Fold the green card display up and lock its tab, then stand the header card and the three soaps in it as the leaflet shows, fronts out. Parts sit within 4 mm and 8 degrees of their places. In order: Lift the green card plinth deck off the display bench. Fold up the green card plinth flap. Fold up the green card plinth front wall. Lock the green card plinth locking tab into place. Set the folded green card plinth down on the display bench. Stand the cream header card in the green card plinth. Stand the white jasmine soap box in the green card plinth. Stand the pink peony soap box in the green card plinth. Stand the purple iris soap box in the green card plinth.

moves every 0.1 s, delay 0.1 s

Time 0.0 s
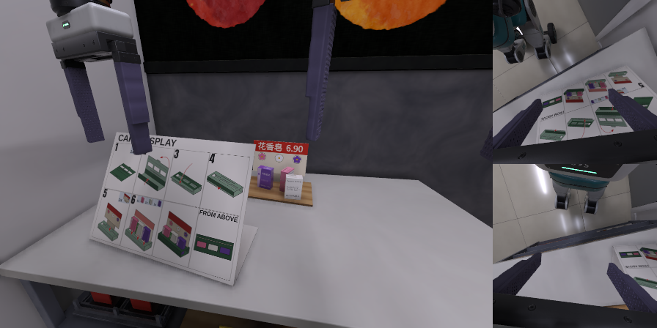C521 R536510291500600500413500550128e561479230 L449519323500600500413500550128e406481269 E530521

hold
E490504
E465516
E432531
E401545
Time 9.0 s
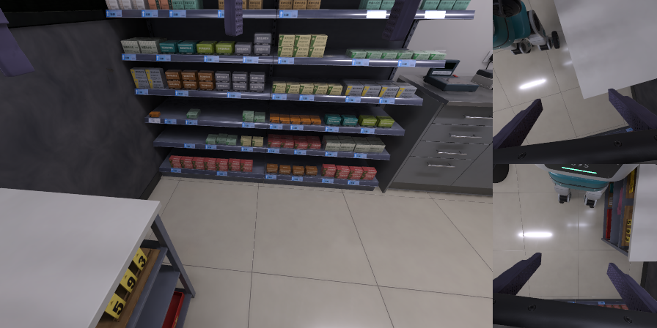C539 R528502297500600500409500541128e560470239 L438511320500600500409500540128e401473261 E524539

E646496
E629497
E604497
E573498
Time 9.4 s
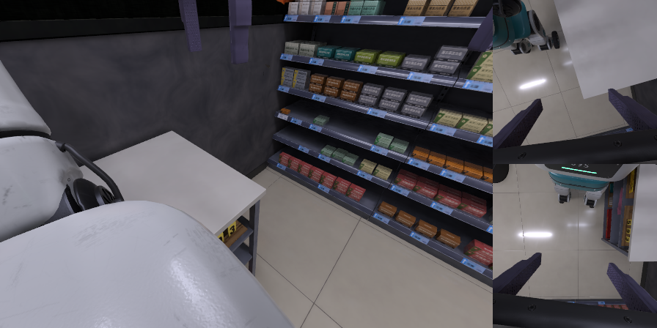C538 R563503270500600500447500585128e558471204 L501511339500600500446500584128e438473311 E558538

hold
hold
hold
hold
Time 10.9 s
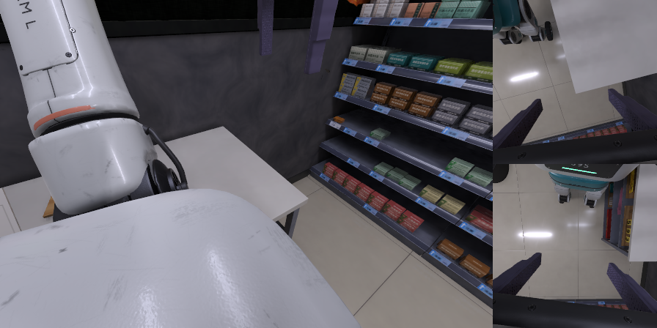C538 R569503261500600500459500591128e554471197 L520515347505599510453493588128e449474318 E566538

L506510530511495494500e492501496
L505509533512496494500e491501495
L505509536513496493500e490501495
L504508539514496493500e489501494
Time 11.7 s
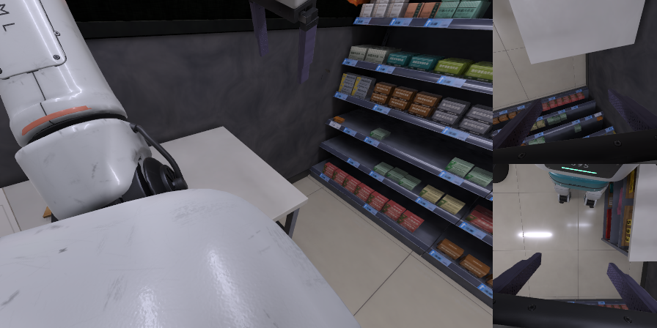C538 R569503261500600500459500591128e554471197 L523522379522584550442470576128e440475314 E566538

L501504534517504492500e485504492
L502504529516507492500e484505492
L504503523515509491500e484505491
L508501516515510489500e483506492
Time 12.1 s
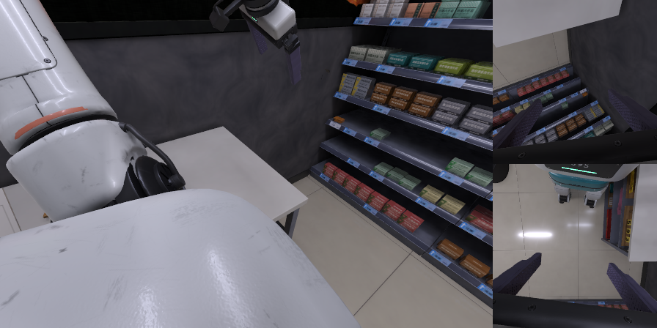C538 R569503261500600500459500591128e554471197 L524524392537566565445460573128e434477311 E566538

L514494508514512486500e482509494
L523480501513514481500e482513498
L532461495511515474500e481518503
L537442486509518469500e482521508
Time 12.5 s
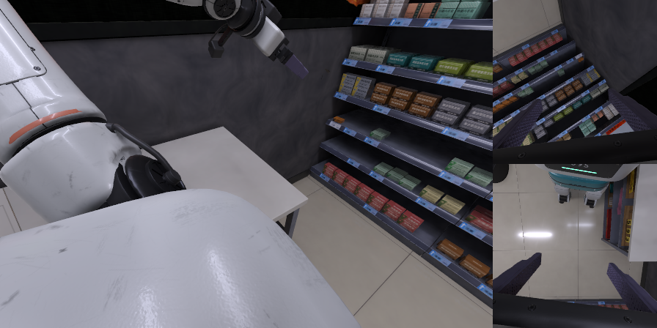C538 R569503261500600500459500591128e554471197 L534515394566538565447461575128e426483310 E566538

L536429477510522468500e484523511
L528429473512523473500e488522513
L518442475516522483500e494517514
L510462481522518495500e499512513
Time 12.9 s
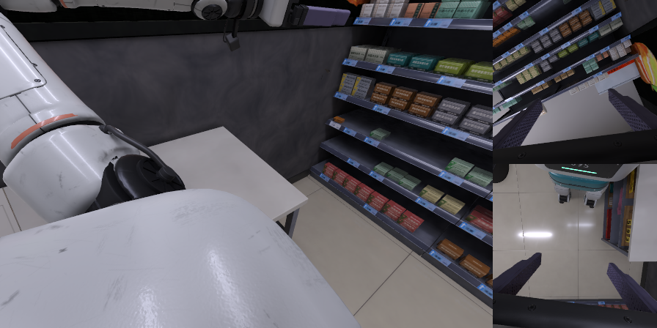C538 R569503261500600500459500591128e554471197 L546487383591498541461464584128e422490315 E566538

L506482489525514504500e503507511
L505498496526511509500e506503511
L503510500526510513500e507501510
L500521503525509516500e507500509
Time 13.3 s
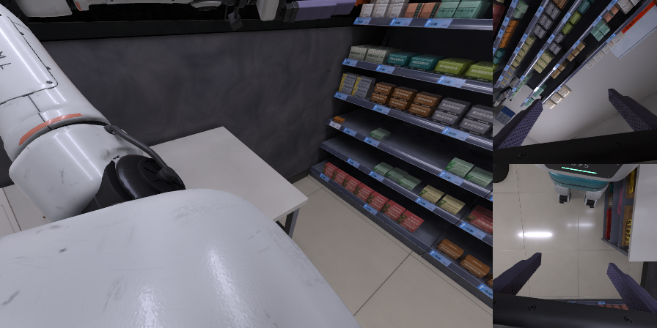C538 R569503261500600500459500591128e554471197 L548485380598498522483430569128e424491319 E566538

L494533510523507519500e507499507
L486548523522505523500e509497507
L471570541522502529500e512495507
L449592559522499536500
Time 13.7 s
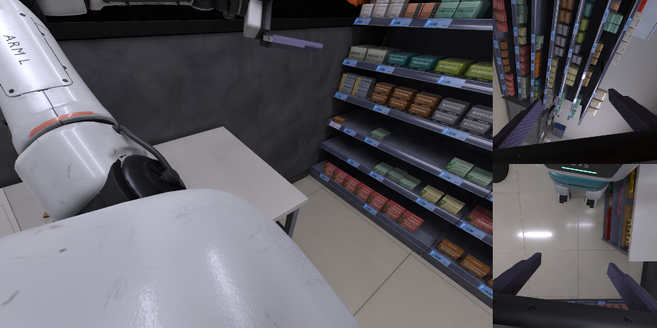C538 R569503261500600500459500591128e554471197 L541506390595527518517410541128e428490322 E566538

L428599564520499539500
L415591555515500538500e516491506
L408578542511500536500e516489503
L405562530509502535500e515490502
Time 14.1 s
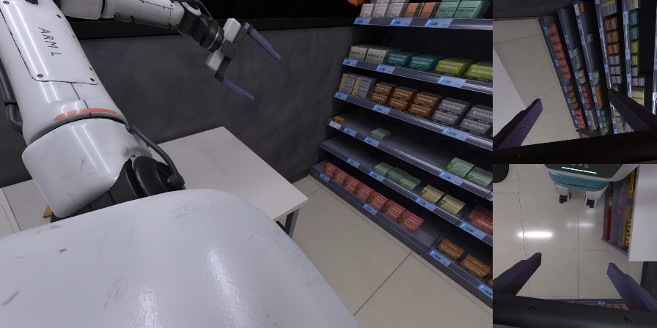C538 R569503261500600500459500591128e554471196 L506546414568568528565427520128e434488325 E566538

L405549520506503534500e514492503
L408537513503504532500e513494503
L414526507501504528500e513494503
L422517502500504525500e512494502
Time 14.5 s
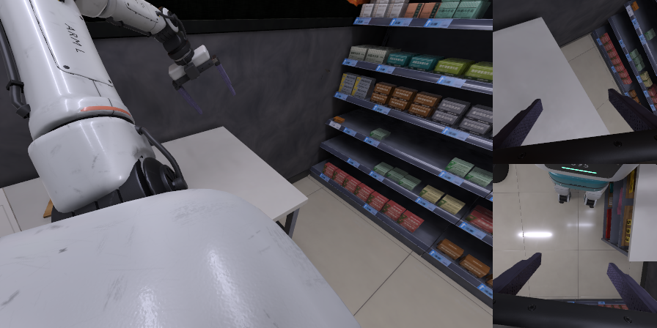C538 R569503261500600500459500591128e554471197 L466564420532590529592463511128e438486327 E566538

L431509498499504523500e510495502
L442503496498503519500e509496501
L453500496498502515500e508497501
L464499496498502512500
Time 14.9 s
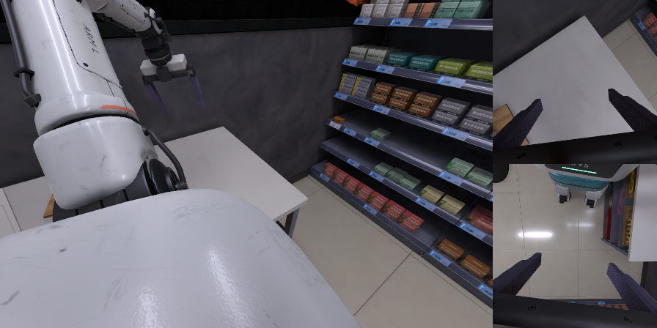C538 R569503261500600500459500591128e554471197 L439566418507596526599492506128e442485328 E566538

L476499497498502508500
L487498499499501505500
L495500499
hold
